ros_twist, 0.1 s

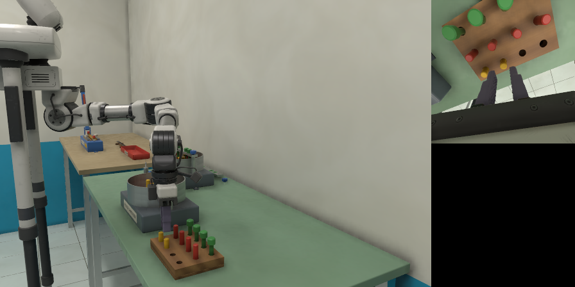R 501 -517 913, 0 -1 -100, -8 -100 1, 24. Base. Camera 312 -1386 1290, 35 92 -17, 94 -35 1

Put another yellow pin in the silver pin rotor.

twist: {linear: {x: 0.002, y: 0.001, z: -0.100}, angular: {x: 0.00, y: 0.00, z: 0.00}}
gripper: {position: 0.024}
cmd_vel: {linear: {x: 0.000, y: 0.000}, angular: {z: 0.00}}
